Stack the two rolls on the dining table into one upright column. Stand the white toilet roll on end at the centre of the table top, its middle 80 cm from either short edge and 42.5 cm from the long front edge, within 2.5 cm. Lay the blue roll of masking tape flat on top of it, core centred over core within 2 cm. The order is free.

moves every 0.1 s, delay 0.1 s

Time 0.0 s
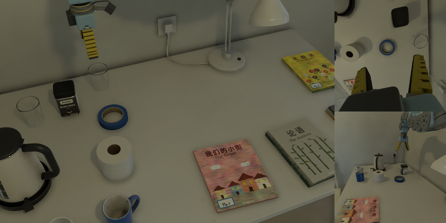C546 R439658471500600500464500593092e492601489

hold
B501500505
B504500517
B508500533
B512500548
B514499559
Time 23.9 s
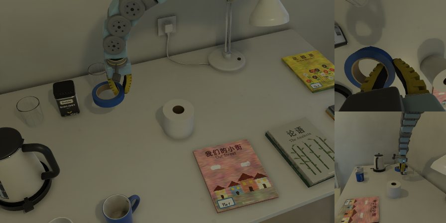C546 R460705471500600500594500534012e503602476

B475510500
B464515500
B454518499
B447521499
B445522499
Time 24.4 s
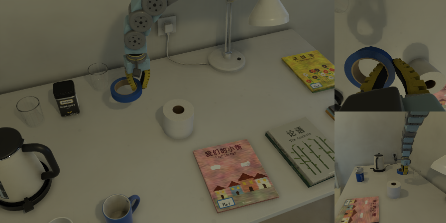C546 R478705479500600500594500534012e518602482

B446522500
B450520500
B456517500
B467513499
B479508500
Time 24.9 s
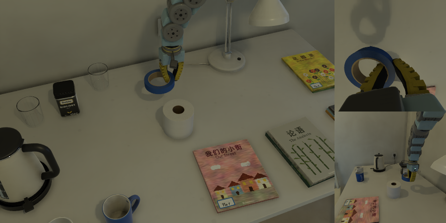C546 R507705489500600500594500534012e547602493

B491504500
hold
hold
hold
hold
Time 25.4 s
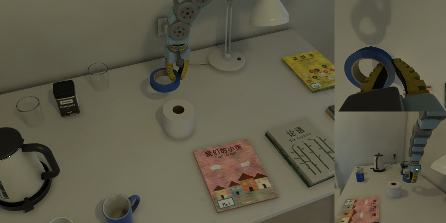C546 R510705491500600500594500534012e552602495

hold
R502500494
R505499486
R510499476
R513499468
R515499461
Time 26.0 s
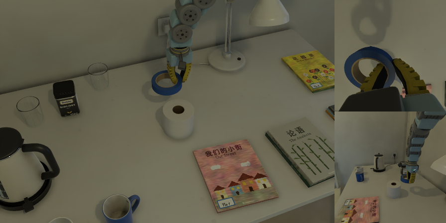C546 R512705485500600500594500534012e555602491

R515499458
R515501461
R514503466
R510507477
R505511488499499500500
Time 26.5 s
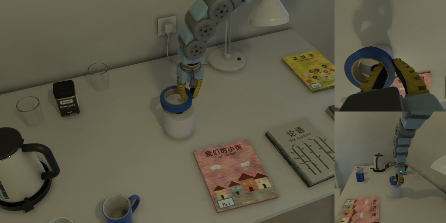C546 R521706462500600501594500534012e562604475

R502511495
R500509499
R500505500
hold
hold
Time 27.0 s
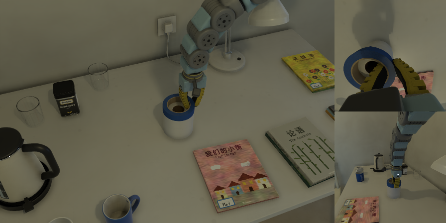C546 R522710460500600500594500535012e562607475

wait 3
R500501501
hold
hold
R500502500500500500536
hold
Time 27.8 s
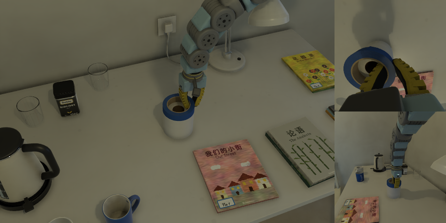C546 R522710460500600500594500535012e562607475

hold
R500499501500500500523
R500493500
R500488500500500500503
R500481499
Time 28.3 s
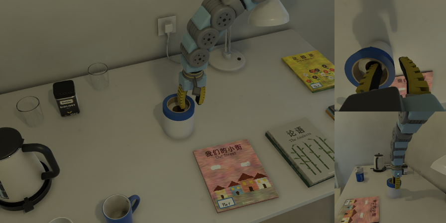C546 R522708461500600500594500535049e563605475

R499474499500501500503
R499467498
R499466500501500499500
R499472500
R499480500
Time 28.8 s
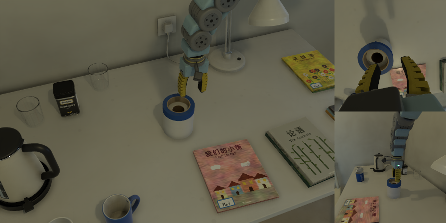C546 R522693460500600499594500535053e565594476

R500490501
hold
hold
hold
hold
hold
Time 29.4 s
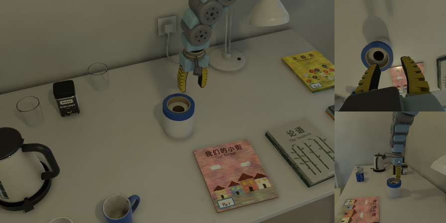C546 R522689460500600500594500534053e566591476

R500499499
hold
hold
hold
hold
hold
